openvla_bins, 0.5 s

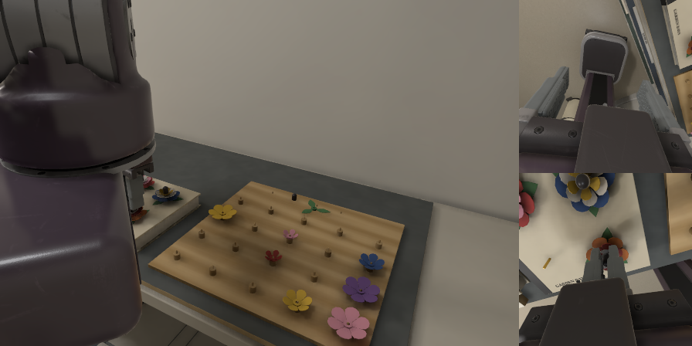R -260 57 730, -4 90 44, 79 30 -54, 11. L -480 -60 516, -4 90 44, 92 -14 36, 94. Base. Camera 469, 4 -90 -44

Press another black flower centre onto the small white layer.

128 135 131 128 128 128 0 128 128 127 128 128 128 255 128 128 128
